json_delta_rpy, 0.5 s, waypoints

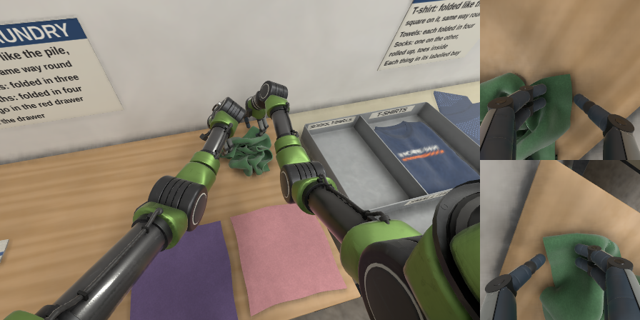R 779 -261 835, 4 0 -100, -84 -54 -3, 44, tips 0 -31 146, 12 30 147, -12 30 147. L 716 -101 835, 0 0 -100, 89 46 0, 41, tips 0 30 145, 12 -29 146, -12 -28 146. Base. Head -15 52. Camera 108 -21 1535, 59 -16 -79, -26 -97 0

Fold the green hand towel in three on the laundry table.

{"right": {"position": {"x": 0.0, "y": 0.0, "z": -11.1}, "thumb": {"thumb_x": 0.0, "thumb_y": 0.3, "thumb_z": 0.3}, "index": {"index_x": 0.0, "index_y": -0.1, "index_z": 0.1}, "middle": {"middle_x": 0.0, "middle_y": -0.1, "middle_z": 0.1}}, "left": {"position": {"x": 0.5, "y": -0.1, "z": -10.8}, "rotation": {"roll": 0.1, "pitch": 0.1, "yaw": -0.5}, "thumb": {"thumb_x": 0.0, "thumb_y": 0.0, "thumb_z": 0.5}, "index": {"index_x": 0.0, "index_y": -0.4, "index_z": 0.1}, "middle": {"middle_x": 0.0, "middle_y": -0.3, "middle_z": 0.1}}, "head": {"pan": 0.2, "tilt": 0.1}}
